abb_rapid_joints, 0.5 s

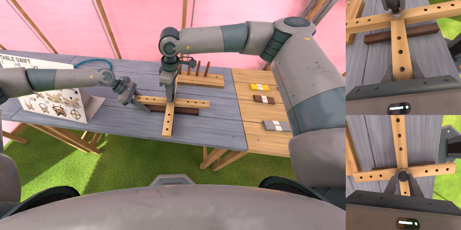R joints 94 18 -94 105 -87 86 -162, 544 -9 123, 0 0 -100, -93 37 0, 34. L joints 87 47 -110 102 -59 42 -63, 562 122 22, -9 -64 -76, -99 14 0, 40. Torso joints 663. Base. Camera 127 -2 576, 56 -2 -83, -4 -100 0
T_ROB_R: MoveAbsJ [94.1,18.4,-94.4,105.1,-87.1,85.9,-161.7], vmax, fine, tool0;
T_ROB_R: g_MoveTo 34.2;
T_ROB_L: MoveAbsJ [86.8,46.8,-110.2,102.3,-59.3,42.4,-63.4], vmax, fine, tool0;
T_ROB_L: g_MoveTo 39.9;
Set_torso [662.8];
Set_base [0.0,0.0,0.0];

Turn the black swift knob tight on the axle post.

T_ROB_R: MoveAbsJ [94.5,18.4,-94.8,105.4,-87.3,85.6,-125.4], vmax, fine, tool0;
T_ROB_R: g_MoveTo 0.0;
T_ROB_L: MoveAbsJ [86.8,46.8,-110.2,102.4,-59.4,42.2,-63.3], vmax, fine, tool0;
T_ROB_L: g_MoveTo 0.0;
